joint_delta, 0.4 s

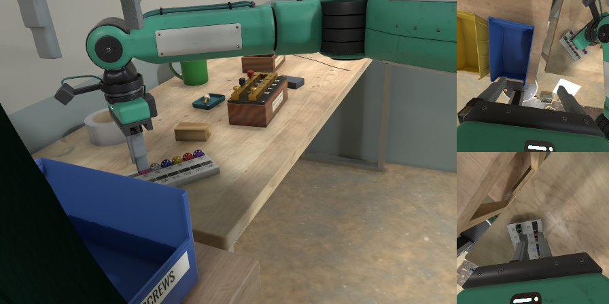R joints 86 37 -85 71 86 -92 -21, 722 -285 46, -1 0 -100, 82 -57 0, 22. L joints 121 -1 -95 66 120 -97 68, 572 -113 315, 0 0 -100, 0 -100 0, 110. Torso joints 557. Camera 240 201 389, 46 -76 -46, -88 -47 -10

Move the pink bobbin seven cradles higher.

R488501499488492512487500
